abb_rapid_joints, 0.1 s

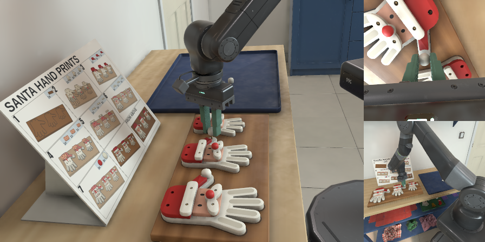R joints -14 57 72 0 51 -23, 642 75 60, 0 0 -100, 59 -81 0, 20. Torso joints 455. Base. Camera 837 840 497, -14 -88 -46, -97 21 -10
MoveAbsJ [-13.6,57.1,72.1,0.3,50.7,-22.9], vmax, fine, tool0;
g_MoveTo 19.7;
Set_torso [455.3];
Set_base [0.0,0.0,0.0];

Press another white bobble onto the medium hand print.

MoveAbsJ [-13.5,57.3,72.0,0.3,50.6,-23.0], vmax, fine, tool0;
g_MoveTo 13.8;
Set_base [0.0,-0.3,0.0];
